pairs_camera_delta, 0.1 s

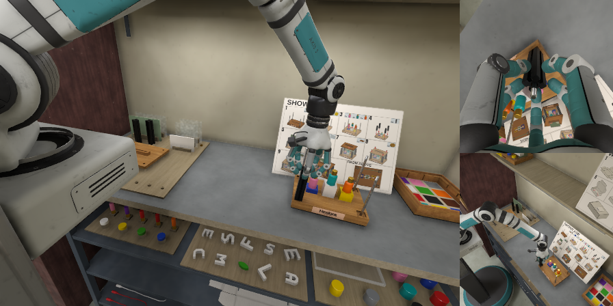R 235 55 669, -6 90 44, 31 -40 86, 37, tips 0 -26 147, 25 -8 146, 15 21 147, -16 21 147, -25 -8 147. Base. Camera 486, 6 -89 -46

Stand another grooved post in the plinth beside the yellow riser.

position x=+1 y=-11 z=-5 grip=+1 thumb thumb_x=+0 thumb_y=+0 thumb_z=+0 index index_x=+0 index_y=+0 index_z=+0 middle middle_x=+0 middle_y=+0 middle_z=+0 ring ring_x=+0 ring_y=+0 ring_z=+0 little little_x=+0 little_y=+0 little_z=+0 | base forward=+0 left=+0 turn_left=+0.0
